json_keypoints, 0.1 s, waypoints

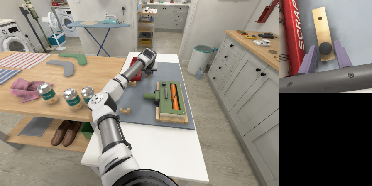R 982 27 43, 56 -1 -83, -1 -100 0, 36. Base. Camera 252 10 513, 73 9 -68, 12 -99 0
{"arm": {"points": [915.0, 27.8, 142.7, 982.3, 55.3, 43.1, 981.8, -1.0, 43.2]}, "base": [0.0, 0.0, 0.000]}

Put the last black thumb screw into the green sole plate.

{"arm": {"points": [915.5, 26.9, 144.1, 982.5, 36.4, 44.5, 982.0, 16.2, 44.3]}}
